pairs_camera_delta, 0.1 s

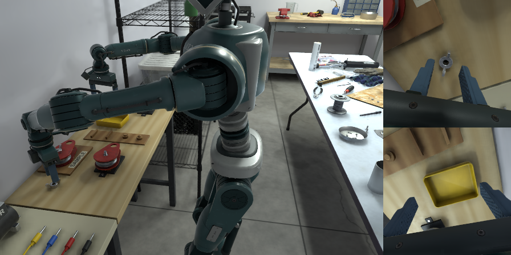R -388 -130 1296, 0 87 49, -95 -16 28, 100. L -471 161 971, 0 87 49, 69 35 -63, 41. Base. Camera 669, 0 -87 -49

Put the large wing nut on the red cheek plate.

R: position x=+0 y=+0 z=+0 rotation rx=+0.1 ry=+0.0 rz=+0.1 | L: position x=-4 y=+19 z=+10
